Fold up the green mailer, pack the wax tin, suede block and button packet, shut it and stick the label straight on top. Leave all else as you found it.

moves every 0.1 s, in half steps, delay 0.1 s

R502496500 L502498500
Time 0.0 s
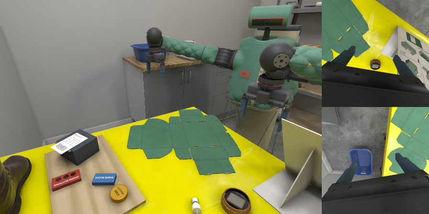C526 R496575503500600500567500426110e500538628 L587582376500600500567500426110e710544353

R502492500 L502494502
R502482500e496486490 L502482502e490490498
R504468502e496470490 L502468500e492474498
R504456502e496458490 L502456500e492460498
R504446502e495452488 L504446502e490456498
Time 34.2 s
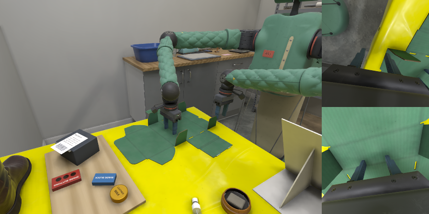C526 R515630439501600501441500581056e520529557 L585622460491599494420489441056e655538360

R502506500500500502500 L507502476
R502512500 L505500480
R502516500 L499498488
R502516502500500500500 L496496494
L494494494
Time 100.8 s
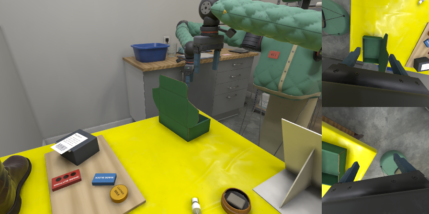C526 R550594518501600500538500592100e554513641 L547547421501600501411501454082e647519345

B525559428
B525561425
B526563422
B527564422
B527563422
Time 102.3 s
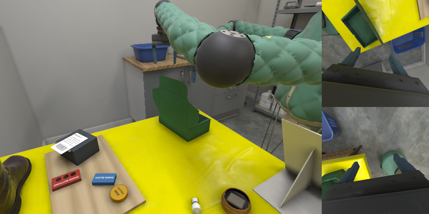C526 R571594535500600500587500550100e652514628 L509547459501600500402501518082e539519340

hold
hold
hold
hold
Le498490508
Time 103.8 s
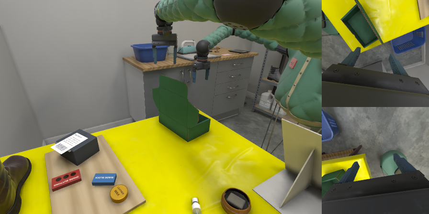C526 R571594535501600500587500550100e652513628 L509547460501600500402501518082e546490338

Le515446519
L502496496e511458522
Le503482516
hold
hold
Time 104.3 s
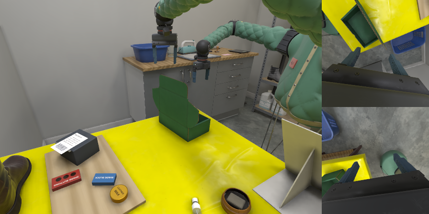C526 R571594535500600500587500550100e652513628 L509547460501600500402501518082e551477341

hold
hold
R488490491 L492508464500488500500
R467482481498498500500 L481522429500474500500e506520460
R438472467498496498500 L469534399500464500500e513522441
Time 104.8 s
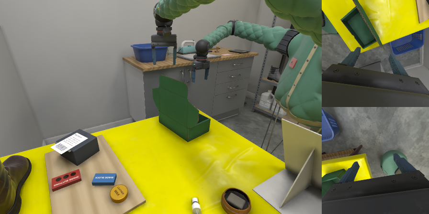C526 R568593534500600499587500550100e651513627 L507549455501600500401501511082e551477338

R414464458496496496500 L467540387500458500500e517526435
R400458451496496496500 L465540381500456500500e519528433
R396456451494494496500 L465542381500454500500e521530433
R396454451494494498500 L465540383500454502500e521532437
R398456453494496498500 L467540385498456502500e521532443
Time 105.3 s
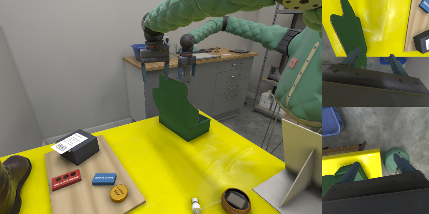C526 R543583523504600495584499554100e629505617 L497561425501600500404501472082e558483318

R398454451496496498500 L467542385498456500500e522532447
R398454451496494498500 L467546385500456500500e520536451
R400456451496494498500 L467552387500456500500e518538455
R408460456494496498500 L467556391500456500500e512540463
R428470467496496498500 L467560391498456502500e511540467
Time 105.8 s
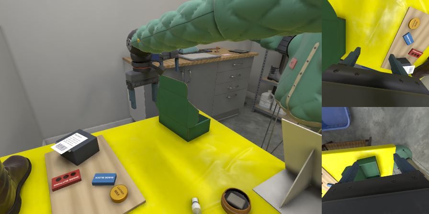C526 R515572510507599491582499558100e607499602 L487574395501600500424501435082e566491300

R455480480 L467562395498456502500
R482488491 L469562397500456500500e506570466
L469562395500454500500e507566470
R502498502 L469566393498454502500
R502498502498500500500 L467562401498458502500
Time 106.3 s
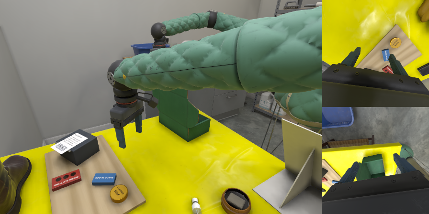C526 R506568506508599490581499559100e598498594 L477592365501600501457501410082e572504288

L470566403500456500500e496538494
L472564413500458500500
L483556439498466502500e488542503
L493542470498478502500e486548505
L500520492500490502500
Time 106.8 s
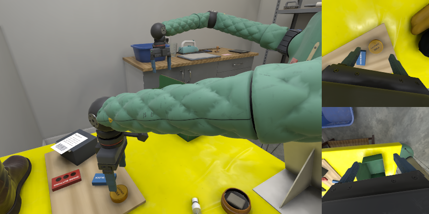C526 R506569506509599489581500559100e598499594 L470610344500600500492500400082e574514283

hold
hold
hold
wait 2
R502498504 L502496502
L500494506
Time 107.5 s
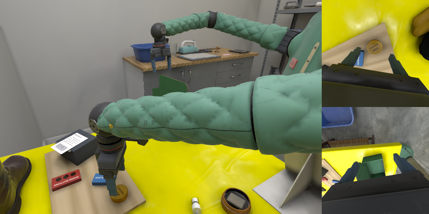C526 R506569506508599489581500559100e598499594 L469612343500600500494500400082e575517282

R504496506
L502494504
hold
R502498500
L502498500
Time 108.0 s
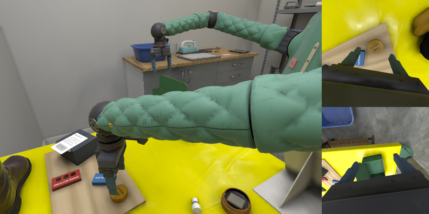C526 R506568507508599489581500559100e599499595 L469611344500600500494500400082e574517282

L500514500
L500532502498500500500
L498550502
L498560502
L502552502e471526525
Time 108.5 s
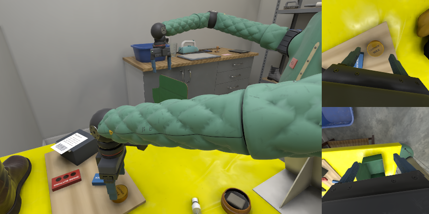C526 R506569507508599489581500559100e598499594 L469618344500600500494500400082e573520284

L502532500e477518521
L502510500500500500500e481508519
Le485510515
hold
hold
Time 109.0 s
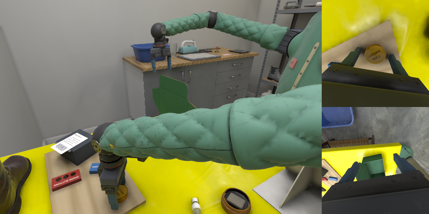C526 R506569507508599489581500559100e599499594 L468627344500600500494500400082e571522285

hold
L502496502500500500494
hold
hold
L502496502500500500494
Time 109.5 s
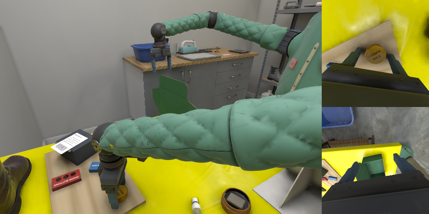C526 R506569507508599489581500559100e599499594 L468627344500600500494500400076e571523285

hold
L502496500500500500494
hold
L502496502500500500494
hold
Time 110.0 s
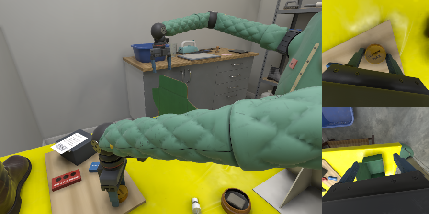C526 R506569507508599489581500559100e599499594 L468627344501600500494500400064e571523285

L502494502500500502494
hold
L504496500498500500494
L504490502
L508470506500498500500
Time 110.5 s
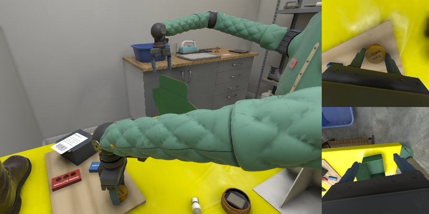C526 R506569507508599489581500559100e599499594 L468627344500600500494500400055e571523285

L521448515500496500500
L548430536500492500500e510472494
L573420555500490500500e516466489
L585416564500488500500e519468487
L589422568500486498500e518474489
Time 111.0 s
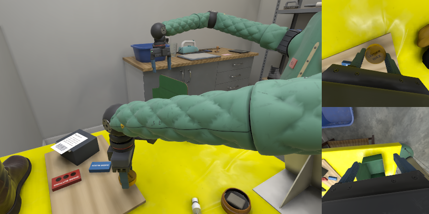C526 R506568506508599489581500559100e599499595 L478613351500600499500499400055e576516281

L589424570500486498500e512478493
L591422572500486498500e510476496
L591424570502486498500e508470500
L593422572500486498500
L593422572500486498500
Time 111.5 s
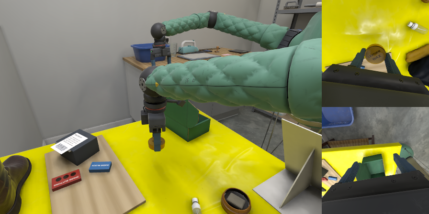C526 R506569507509599489581500559100e598499594 L504591370500600500514500401055e584507276

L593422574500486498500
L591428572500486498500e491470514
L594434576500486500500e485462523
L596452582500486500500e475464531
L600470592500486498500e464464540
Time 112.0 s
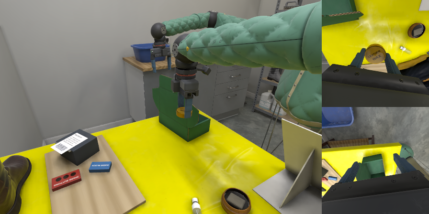C526 R506569507509599489581500559100e598499594 L526574387500600499525499403055e585500277

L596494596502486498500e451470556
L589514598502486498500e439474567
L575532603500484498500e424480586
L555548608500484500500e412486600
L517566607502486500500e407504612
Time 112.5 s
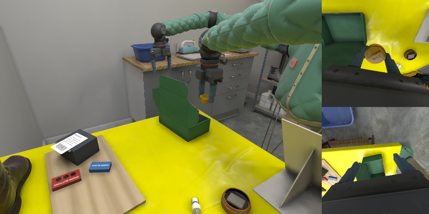C526 R506569507508599489581500559100e598499594 L551576415500600499540499408055e568490297

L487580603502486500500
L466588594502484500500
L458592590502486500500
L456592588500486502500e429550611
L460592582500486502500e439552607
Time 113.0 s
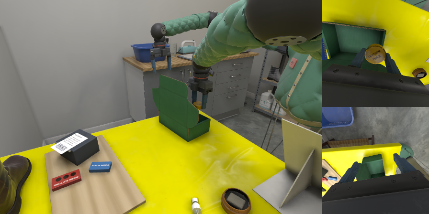C526 R506569507509599489581500559100e598499594 L547596438501600499551499414055e551496321

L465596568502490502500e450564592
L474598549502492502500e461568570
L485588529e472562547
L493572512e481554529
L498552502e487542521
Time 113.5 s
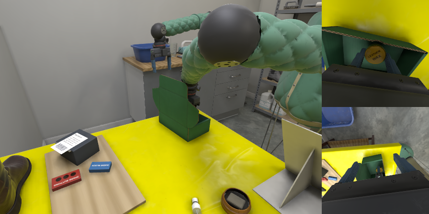C526 R506569507508599489581500559100e598499594 L539621455501600499558499419055e540509342

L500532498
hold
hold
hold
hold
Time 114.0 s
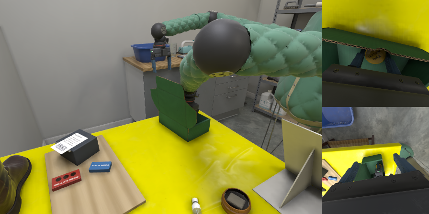C526 R506569507508599489581500559100e598498594 L539629455500600500558500419055e538514344

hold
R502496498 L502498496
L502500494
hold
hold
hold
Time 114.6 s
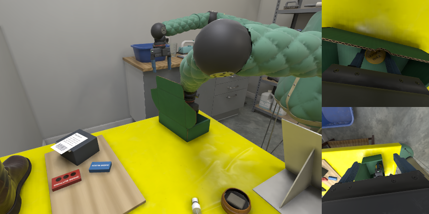C526 R506569507508599489581500559100e598498594 L539629455500600500558500419055e539514343

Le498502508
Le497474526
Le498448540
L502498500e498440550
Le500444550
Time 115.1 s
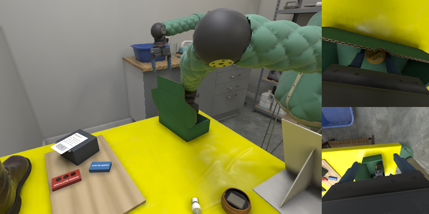C526 R506568507508599489581500559100e598499594 L538629455500600500558500419055e539507348

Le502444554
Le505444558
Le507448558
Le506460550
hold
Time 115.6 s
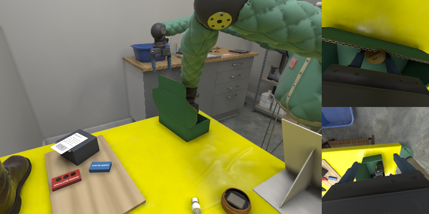C526 R506569507508599489581500559100e598499594 L539629455500600500558500419055e541489362

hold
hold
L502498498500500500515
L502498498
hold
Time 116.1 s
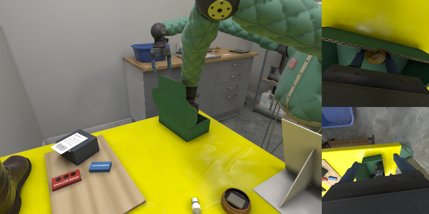C526 R506569507508599489581500559100e598499594 L539629455500600500558499419058e542486364

hold
L502492498
L502460496e498524458
L506424492e500544410
L513396473500502502500e511542383
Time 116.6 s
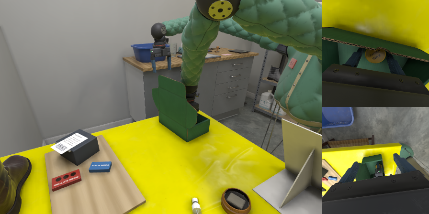C526 R506569507508599489581500559100e598499594 L539626455500600499558499419070e542486361

L520386453500506502500
L531390435500508504500
L540400422500510506500
L544406414498512506500e562456401
L542412410498512504500e568462401
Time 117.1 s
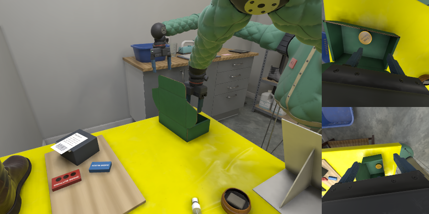C526 R506569507508599489581500559100e599499594 L545599441497600500553502416070e552482331

L536414406498512504500e573474395
L526416401498514506500e583482386
L499426394498514506500e585500388
L467440393498514506500e577528392
L435456397498514504500e559568397
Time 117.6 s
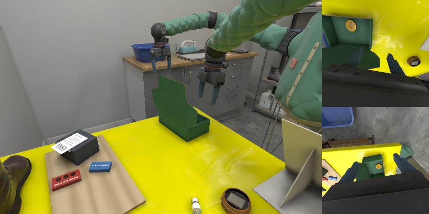C526 R506569507508599489581500559100e598499594 L551577416491600500543504410070e574475300

L414472404496512504500e536598414
L400492414496512506500e520582445
L393506427496512508500e509550472
L389524445496512508500e488528499
L386540459496512508500e471522515
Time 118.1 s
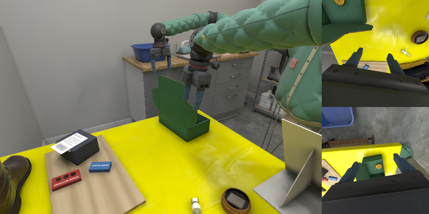C526 R506569507509599489581500559100e598499594 L527572392486599500531505405070e586493279

L384550469496512506500e457520528
L385554473496512506500e450522536
L385556475496512508500e448522540
L383558475496512508500e444524545
L383558477496512508500e442528547
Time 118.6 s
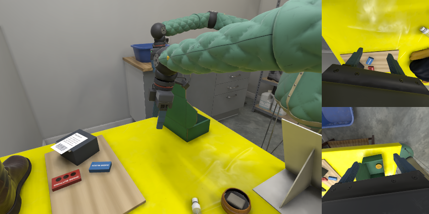C526 R506569507508599489581500559100e598499594 L496585383481598499520503402070e578498283

L383556477496512508500e440530551
L383556477496512508500e440532555
L385556477498512508500e441536557
L385556477498512508500e439542561
L393552479496512508500e443544561
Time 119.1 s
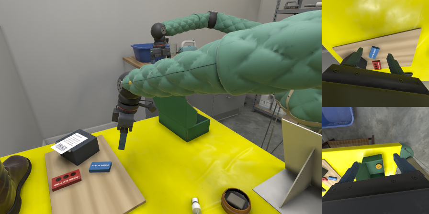C526 R506569507508599489581500559100e598499594 L464601376476597499509502400070e566506294

L417540486496510508500e451536556
L446524490498506506500
L472508497
hold
hold
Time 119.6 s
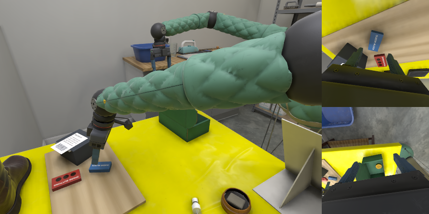C526 R506569507509599489581500559100e599499594 L445611372472596500502500400070e558512303

hold
hold
hold
L502496504
L502496506
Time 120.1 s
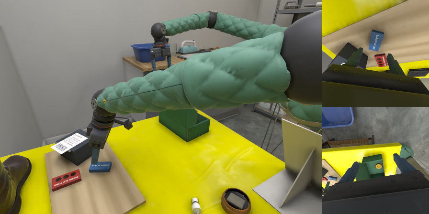C526 R506569507509599489581500559100e599499594 L445611372471596500502500400070e558512303

hold
hold
hold
L502512502500502504496
L504532502500502508500
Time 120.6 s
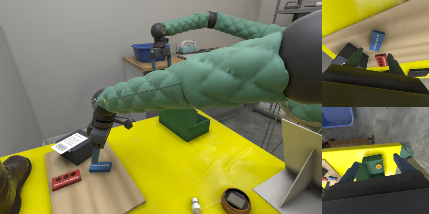C526 R506569507508599489581500559100e599499594 L445611373471596500502500400070e557512303

L504552502498502508500
L502558502498500508500e484560511
L502552502e486558511
L502532500
L502510502
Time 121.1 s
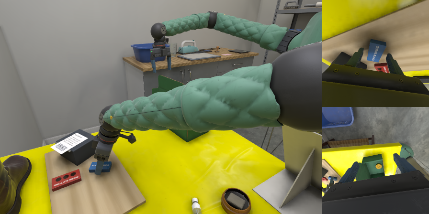C526 R506569507509599489581500559100e599499594 L445625373466594499502500400066e557521302

hold
L502494502
hold
hold
hold
L502496502500500500494
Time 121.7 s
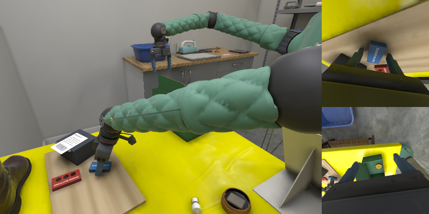C526 R506569507508599489581500559100e599499594 L445626373466594499501500400066e557522303

hold
hold
hold
L502496500500500500494
hold
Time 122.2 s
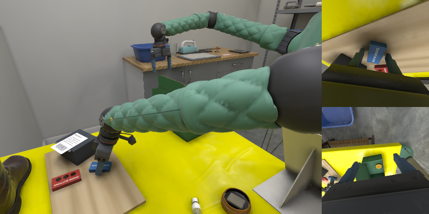C526 R506569507508599489581500559100e599499594 L445626373466594500501500400054e557522303

L504496502500500500494
hold
L502494502500500500494
hold
L502496500500500502494
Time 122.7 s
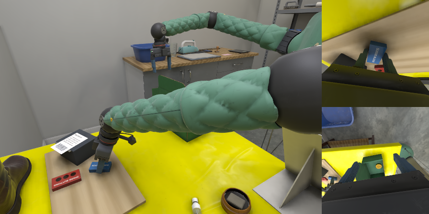C526 R506569507508599489581500559100e599499594 L445626373466594500501500400042e557522303

hold
L502496500498500500494
hold
L506486502500500500500
L514466503
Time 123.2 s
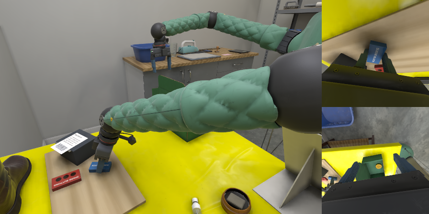C526 R506569507508599489581500559100e599499594 L445626373466594499501500400039e557522303

L536442508500498500500
L571424517500494500500e521466477
L595418522500492500500e531458469
L609420525498492500500e534466464
L615426525498492500500e535472466
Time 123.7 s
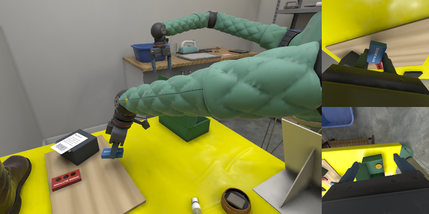C526 R506568507508599489581500559100e599499595 L464608377465594498506500400039e566512292

L615428525500492500500e533468472
L613430525500492500500
L613428525498492500500
L615426527498490498500e527476479
L615426527500490498500e525474483
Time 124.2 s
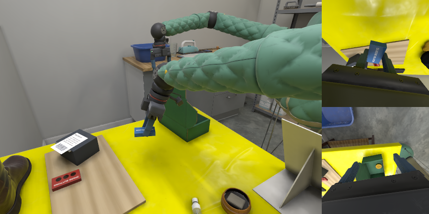C526 R506569507509599489581500559100e598499594 L491591382464593495513499401039e576506283

L617424529500492500500e525472485
L615428527500492500500e520474493
L616436533498490500500e508472502
L616446545498490500500e493470516
L613466563500490500500e473466533
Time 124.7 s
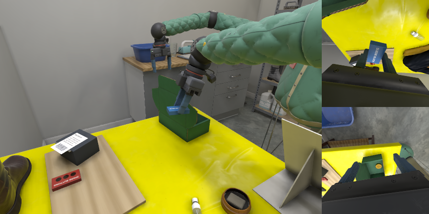C526 R506568507508599489581500559100e598499594 L522573390464593492521500402039e584499278

L610490579500490498500e449464560
L598510594498492500500e424464586
L585522600498492500500e409468608
L557538606500490500500e401478623
L519556609500490500500e396500637
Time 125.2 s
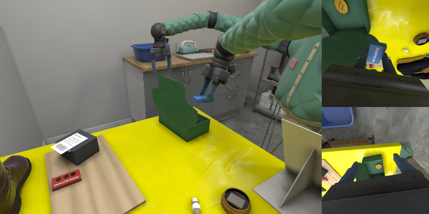C526 R506569507509599489581500559100e598499594 L547574412464592488530499405039e571488295

L485566609500490502500e400520639
L459570602502492502500e416534628
L446572597502492502500e427544617
L444572593500492504500e435552613
L444574591500492504500e443558613
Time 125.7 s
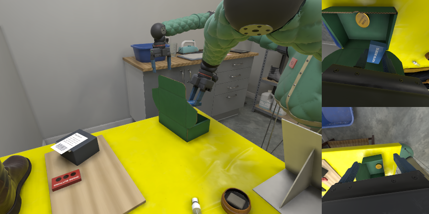C526 R506569507509599489581500559100e598499594 L539593440464592484538499408039e548492330

L442574591500492502500e451560608
L448578582502494502500e461564600
L455586568502496502500e468570586
L468586546502496502500e477568565
L483578523
